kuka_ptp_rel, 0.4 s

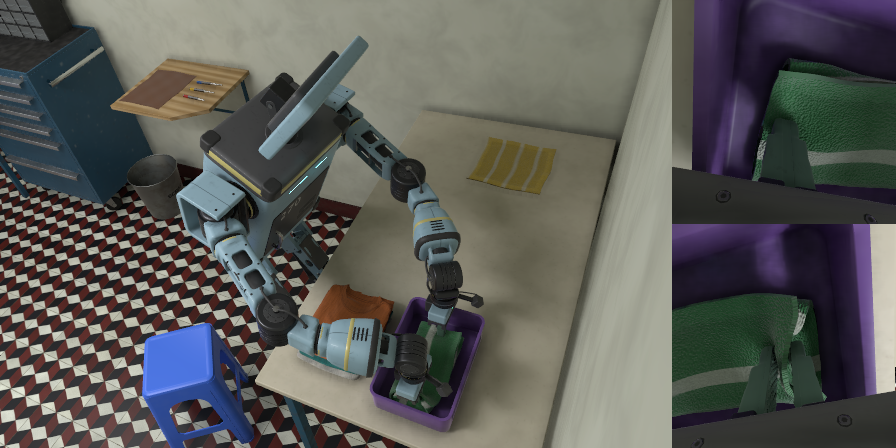R joints 103 29 -88 55 -93 79 -164, 642 -265 822, -1 7 -100, 15 -99 -7, 14. L joints 104 -11 -97 36 -88 72 56, 603 -66 810, 1 -13 -99, 17 -98 13, 0. Torso joints 416. Base. Camera 1015 -829 2118, -49 51 -70, 80 58 -13

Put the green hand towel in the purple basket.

R: PTP_REL {A1 0.18, A2 -0.22, A3 -1.14, A4 0.50, A5 -1.79, A6 -0.20, A7 1.24}
R: GRIP(41.6)
L: PTP_REL {A1 0.01, A2 -0.20, A3 -0.10, A4 -0.52, A5 0.06, A6 0.50, A7 -0.25}
L: GRIP(0.3)
